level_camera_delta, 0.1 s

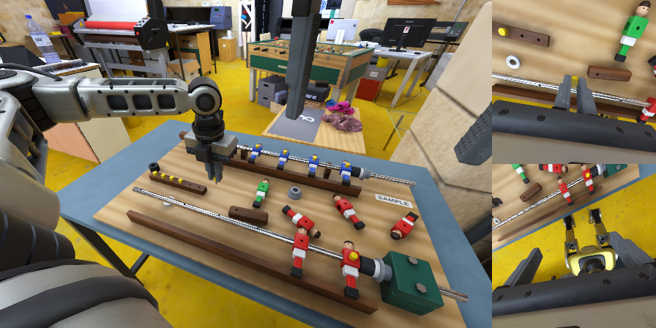R 96 65 134, 0 100 0, 84 0 -54, 110. L -81 337 368, 0 100 0, 94 0 -35, 11. Base. Head 33 39. Camera 482, 0 63 78, 100 0 0

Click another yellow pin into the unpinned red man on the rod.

R500500500 L546492467499500500489 B500500500 E500499
